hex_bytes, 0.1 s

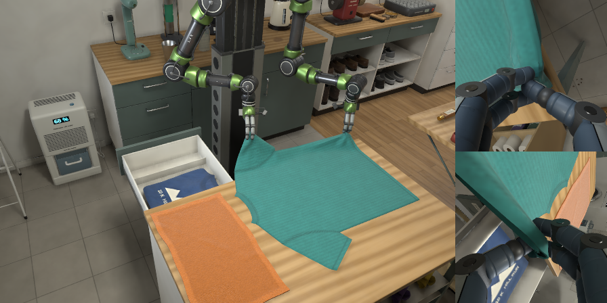R 121 980 1344, 3 59 -81, 2 -81 -59, 0, tips 0 0 139, 12 9 145, -12 8 145. L 602 1029 1485, -6 90 -43, 13 43 89, 0, tips 0 -1 139, 12 -5 145, -12 0 143. Base. Camera 1901, 1 62 78, 100 -2 0

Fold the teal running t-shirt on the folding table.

8438CB843800800800FFF8008008008008008008008008007D27AF7F582E7BE79BFFF800800800800800800800800800800800800
